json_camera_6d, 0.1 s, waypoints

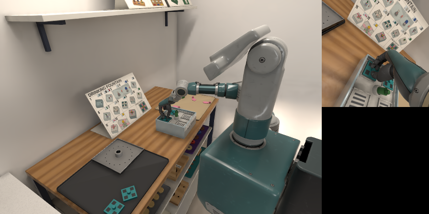R 29 56 1121, 6 87 48, -86 -20 47, 6, tips 14 35 124, 24 56 125, 6 58 125, -10 41 60, -21 40 55. Base. Camera 1565, -3 -88 -48
{"arm": {"position": [0.029, 0.056, 1.121], "rotation": [-0.510, 0.441, -0.739, -0.858, -0.203, 0.471], "gripper": 0.006, "thumb": [0.014, 0.035, 0.124], "index": [0.024, 0.056, 0.125], "middle": [0.006, 0.058, 0.125], "ring": [-0.010, 0.041, 0.060], "little": [-0.021, 0.040, 0.055]}, "base": [0.000, 0.000, 0.000]}

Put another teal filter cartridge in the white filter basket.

{"arm": {"position": [0.030, 0.063, 1.124], "rotation": [-0.510, 0.442, -0.738, -0.858, -0.204, 0.470], "gripper": 0.000, "thumb": [0.014, 0.040, 0.123], "index": [0.023, 0.053, 0.125], "middle": [0.006, 0.056, 0.125], "ring": [-0.010, 0.040, 0.061], "little": [-0.021, 0.040, 0.055]}, "base": [0.000, 0.000, 0.000]}
